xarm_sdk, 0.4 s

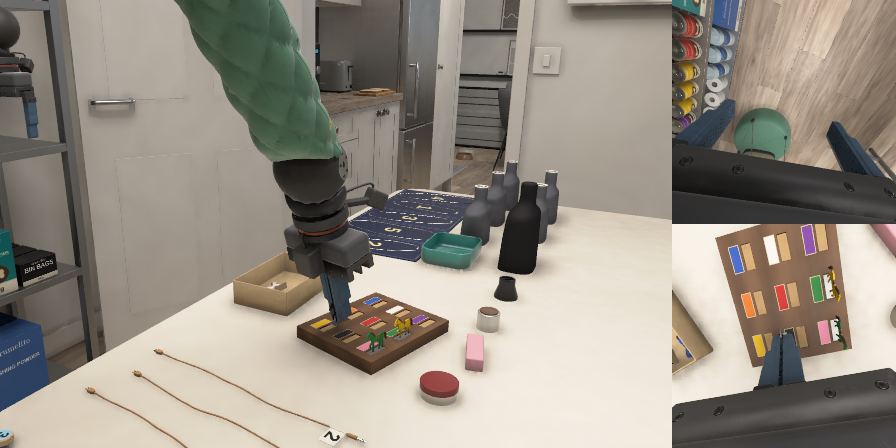R 473 -876 53, 23 -11 -97, -42 -91 0, 1. L 730 -36 210, 0 0 -100, 0 -100 0, 110. Camera -209 -1116 393, 90 33 -29, 34 -94 1
right.set_servo_cartesian([472.7, -876.1, 53.4, 179.8, -14.9, -24.5])
right.set_gripper_position(10)
left.set_servo_cartesian([730.0, -36.4, 209.8, -179.9, 0.1, 0.0])
left.set_gripper_position(850)

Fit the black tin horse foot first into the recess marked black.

right.set_servo_cartesian([463.4, -896.6, 46.6, 179.8, -14.9, -24.5])
right.set_gripper_position(0)
left.set_servo_cartesian([730.0, -36.8, 209.7, -179.9, 0.1, 0.0])
